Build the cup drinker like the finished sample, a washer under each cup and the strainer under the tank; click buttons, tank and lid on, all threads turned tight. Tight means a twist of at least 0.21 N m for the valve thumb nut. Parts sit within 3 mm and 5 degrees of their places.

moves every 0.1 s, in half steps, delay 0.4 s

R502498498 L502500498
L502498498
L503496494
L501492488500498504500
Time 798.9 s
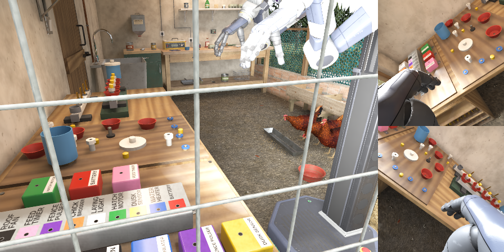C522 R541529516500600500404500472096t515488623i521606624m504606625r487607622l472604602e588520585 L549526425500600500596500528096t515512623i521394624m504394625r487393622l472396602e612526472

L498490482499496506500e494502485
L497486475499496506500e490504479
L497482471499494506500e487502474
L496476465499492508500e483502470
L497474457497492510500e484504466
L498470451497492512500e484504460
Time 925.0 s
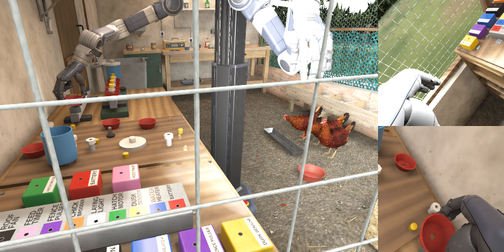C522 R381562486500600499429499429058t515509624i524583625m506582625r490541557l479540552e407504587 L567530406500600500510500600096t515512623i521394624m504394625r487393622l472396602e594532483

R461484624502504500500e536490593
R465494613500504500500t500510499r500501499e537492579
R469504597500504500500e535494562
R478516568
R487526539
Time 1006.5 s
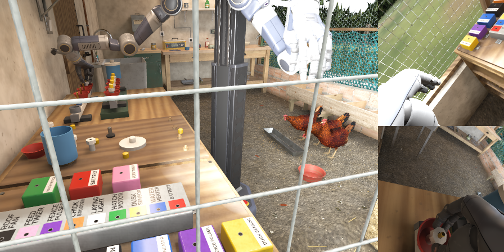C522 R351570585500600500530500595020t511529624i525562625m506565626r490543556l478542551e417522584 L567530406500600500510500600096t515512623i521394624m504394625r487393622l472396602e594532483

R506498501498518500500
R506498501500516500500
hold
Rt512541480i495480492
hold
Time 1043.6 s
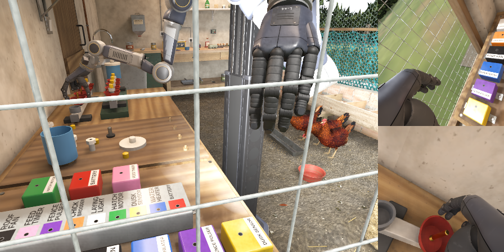C522 R370573516500600500401500489081t515498624i524595626m506595625r490541565l478539559e468549522 L527530334500600500536500593096t515512623i521394624m504394625r487393622l472396602e574532401

R500458502r500500501
R500474502e489494489
Re497498492
hold
hold
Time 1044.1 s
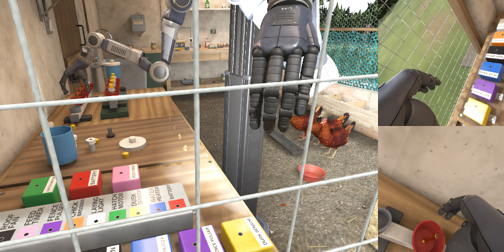C522 R370564516500600500401500489081t515498624i524595626m506595625r490540566l479539559e464547521 L527530334500600500536500593096t515512623i521394624m504394625r487393622l472396602e574532401

hold
Re500498486
Re501496472
Re500494466
Re500492466
Re500492464
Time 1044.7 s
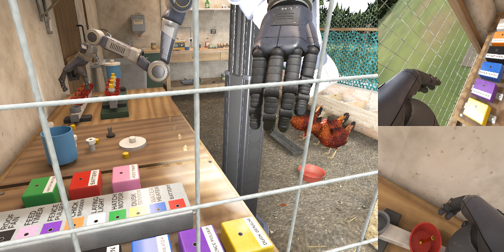C522 R370563516500600500401500489081t515498624i524595626m506595625r490540566l479539559e464547519 L527530334500600500536500593096t515512623i521394624m504394625r487393622l472396602e574532401

Re498490462
Re498488462
Re498486462
hold
hold
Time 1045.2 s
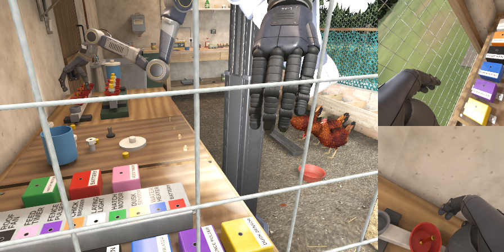C522 R370563516500600500401500489081t515498624i524595626m506595625r490540566l479539559e464545510 L527530334500600500536500593096t515512623i521394624m504394625r487393622l472396602e574532401

R502500504
hold
hold
R502488502t500504500i500498500m500497500
R502474502t500512500i500490500m500488500
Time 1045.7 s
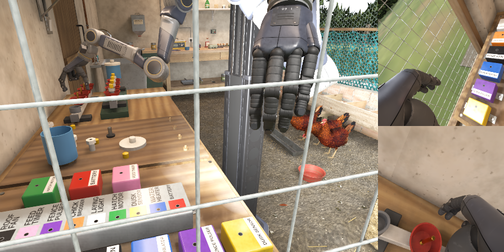C522 R370563516500600500401500489081t515498624i524595626m506595625r490540566l479539559e463543505 L527530334500600500536500593096t515512623i521394624m504394625r487393622l472396602e574532401

R500462502t500512500i500489500m500488500
R502454502t500512500i500490500m500488500
R502454502t500511500i500489500m500488500e478484481
R502462502t500510500i500489500m500495500
R500478502t500502500i500494500m500495500
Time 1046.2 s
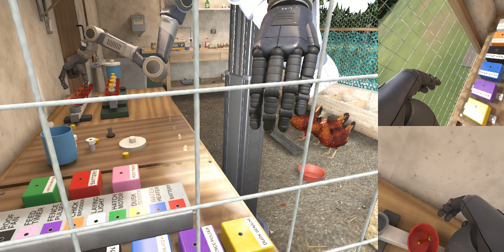C522 R370558516500600500401500489062t515508624i524586626m506585625r490540566l479539559e461542504 L527530334500600500536500593096t515512623i521394624m504394625r487393622l472396602e574532401

Rt500502500i500497500
Ri499497500
Rt501507499i499495499m500496499r500500498l500500499
Rt500501500i500499500m500499500r500500499l500500501
R500498500i500502500r500500501
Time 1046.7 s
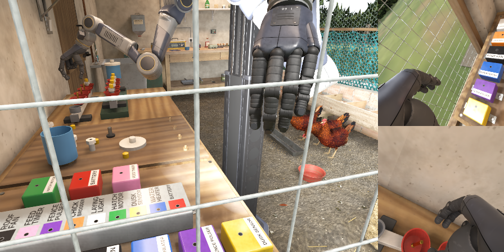C522 R370550516500600500401500489040t515519624i524573626m506574625r490540566l479539559e457539501 L527530334500600500536500593096t515512623i521394624m504394625r487393622l472396602e574532401

R497496492500500502500t500498500r500500501
R494490481498498504500e500500502
R489484471498496504500m500501500e497500506
R486482460497496506500e495500506
R486478448495496507500e493500505
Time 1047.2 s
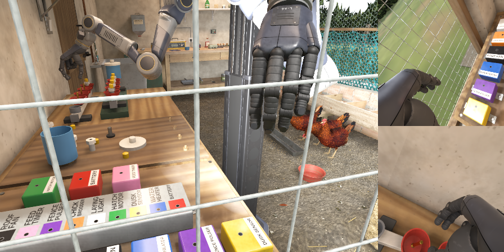C522 R369550514500600500401500489037t515521624i523573626m506572625r490540566l478539560e457539501 L527530334500600500536500593096t515512623i521394624m504394625r487393622l472396602e574532401

R487474438493494505500e491500507
R488472430493492505500e489498507
R489472420495492507500e491498509
R494472413493492507500e491498511
R501476405493490505500e489498511
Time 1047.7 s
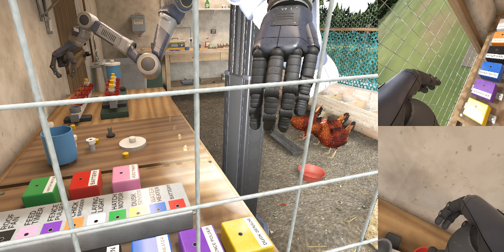C522 R366545502495600496401495485037t515521624i523573626m506573625r490540566l478539560e456539502 L527530334500600500536500593096t515512623i521394624m504394625r487393622l472396602e574532401

R507480402493490505500e487498511
R516486399494490503500e486498513
R524492400496490502500e484496512
R529500403496490502500e484496514
R537510404496490500500e484496514
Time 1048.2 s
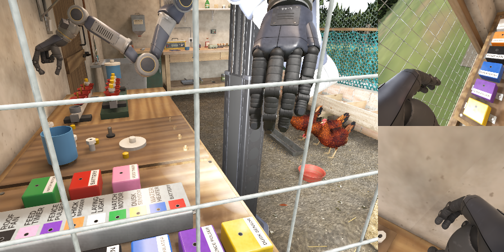C522 R364538477490599491403488477037t515521624i523573626m506573625r490540566l478539560e453538505 L527530334500600500536500593096t515512623i521394624m504394625r487393622l472396602e574532401

R543518410498490498500e482494514
R548526419500492498500e482494514
R550536429500494496500e482494514
R552542437503494494500e482492514
R550548447504496496500e482490512
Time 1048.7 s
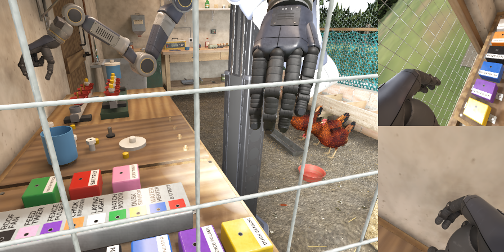C522 R373539449491599488406488468037t515521624i523573626m506573625r490540566l478539560e448537509 L527530334500600500536500593096t515512623i521394624m504394625r487393622l472396602e574532401

R549552457504496496500e484492512
R548554469505498494500e486494513
R543554479505500494500e487492511
R540554486506500497500e487492511
R535552494506500497500e487492509
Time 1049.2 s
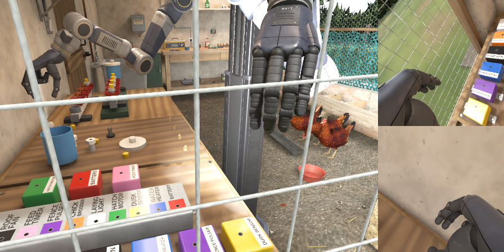C522 R388553431496600492407493464037t515521624i523573626m506573625r490540566l478539560e444535512 L527530334500600500536500593096t515512623i521394624m504394625r487393622l472396602e574532401

R528546499504500496500e489494507
R524540501504502496500e491494505
R520534504504502498500e492494503
R515526506504502498500e494496503
R511518505e496496502
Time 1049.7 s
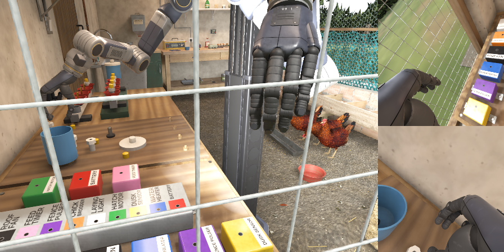C522 R397567428499600497407498464037t515521624i523573626m506573625r490540566l478539560e441533515 L527530334500600500536500593096t515512623i521394624m504394625r487393622l472396602e574532401

R507510505e498498500
R504504504
hold
hold
hold
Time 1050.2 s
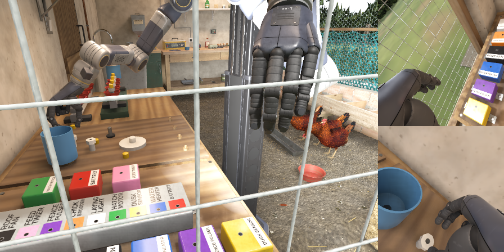C522 R401574429500600500406500465037t515521624i523573626m506573625r490540566l478539560e439532516 L527530334500600500536500593096t515512623i521394624m504394625r487393622l472396602e574532401

hold
R502518502502500500500
R502536502
R502540504
R502534504t500503500i500495500m500496500
R502520502t500510500i500494500m500495500
R502508502i500494500m500495500
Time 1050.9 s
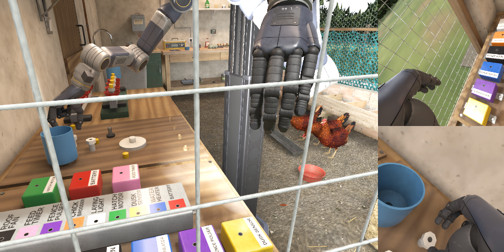C522 R401578429500600501406500465037t515521624i523573626m506573625r490540566l478539560e440533516 L527530334500600500536500593096t515512623i521394624m504394625r487393622l472396602e574532401

Rt500503500i500494500m500495500
Rt500499500i500498500m500499500
Rt500504499i500497499m500498499r500500499l501500499
Rt501511497i499497498m500496498r500500497l501500497
R500498504500498500500t502514497i499495499m500495498
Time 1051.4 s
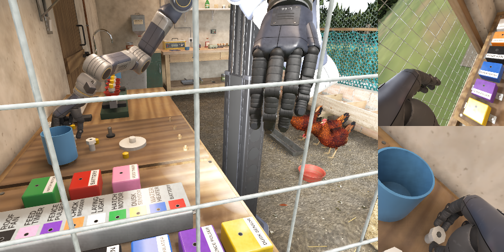C522 R401583429500600501406500465025t515527624i524567626m506568626r490540566l478539560e442535516 L527530334500600500536500593096t515512623i521394624m504394625r487393622l472396602e574532401

R496480514500490500500t502512497i499495499r500500497l501500497
R493462529500480500500i499493498m500495498r500500497l501500497
R481452558498466500500t501511497m500494498r500500497e492504568
R470452583498454500500r500500497l500500498e495504592
R464454601500446500500r500500497l500500498e501498599
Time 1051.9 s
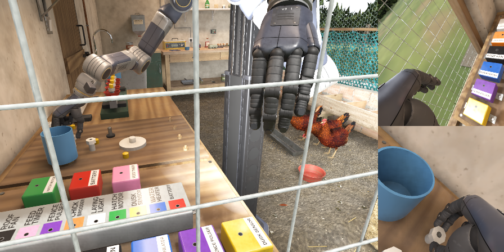C522 R401581430500600501407500462023t515529624i523567626m506567625r490540563l479539557e442535518 L527530334500600500536500593096t515512623i521394624m504394625r487393622l472396602e574532401

R464456607500442498500
R462458606500440500500r500501498l500501498
R462462606500440500500
R461466608500442500500
R461466610500442500500t500511497m500495499r499501499l500501499
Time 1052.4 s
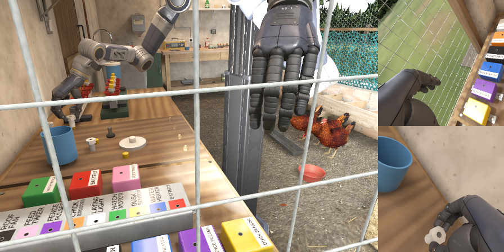C522 R392568455500600500436500423022t516529624i523566625m506566625r490540558l479539553e442535541 L527530334500600500536500593096t515512623i521394624m504394625r487393622l472396602e574532401

R461468612502440498500
R461470610502440498500
R461474610500442500500m500495498r500502499l500501499
R461476610500442500500e462442518
R464482605500444500500e455436507
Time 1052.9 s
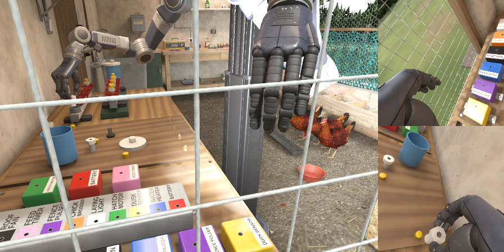C522 R382560481500600500481500402022t515529624i523566625m506566625r490541557l478541551e439526558 L527530334500600500536500593096t515512623i521394624m504394625r487393622l472396602e574532401

R467488595500448500500
R476500572500460500500
R485508545502472500500
R495508522502486500500t501509498i500495499m500496499
R501502508t501507498i500496499m500497499
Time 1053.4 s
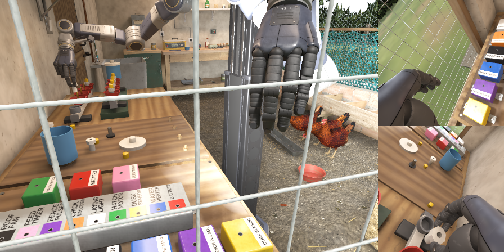C522 R371554512500600500536500407022t515529624i523566625m506566625r490543556l478542551e429512562 L527530334500600500536500593096t515512623i521394624m504394625r487393622l472396602e574532401

R502500502
hold
R502500500
R502506500
R502514500
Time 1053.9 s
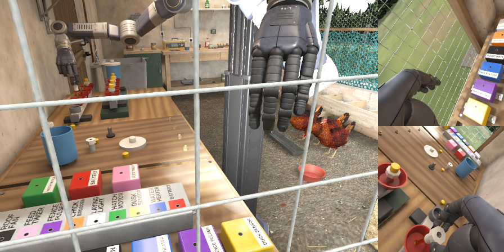C522 R370556516500600500544500410023t515528624i524566625m506566625r490543556l478542551e426508560 L527530334500600500536500593096t515512623i521394624m504394625r487393622l472396602e574532401

R502516500
R504514500
R504514502
R502518502
R502528502
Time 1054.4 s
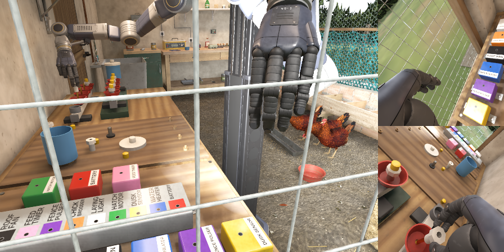C522 R369558516500600500544500410023t515528624i524566625m506566625r490543556l478542551e427509560 L527530334500600500536500593096t515512623i521394624m504394625r487393622l472396602e574532401

R502536502
R502536502
R502530500
R502518500
hold
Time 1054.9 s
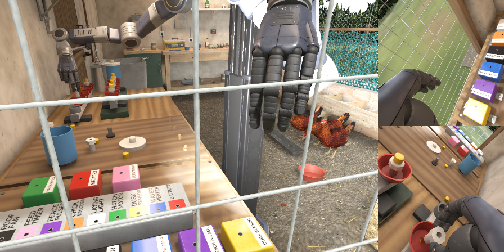C522 R370565517500600500544500410023t515528624i524566625m506566625r490543556l478542551e427511558 L527530334500600500536500593096t515512623i521394624m504394625r487393622l472396602e574532401

Rt500509498i499495499
Rt500511498i499494499m500496499
R502502502500506500500
R502502502500546500500t501512497e536528538
R502504500502590500500
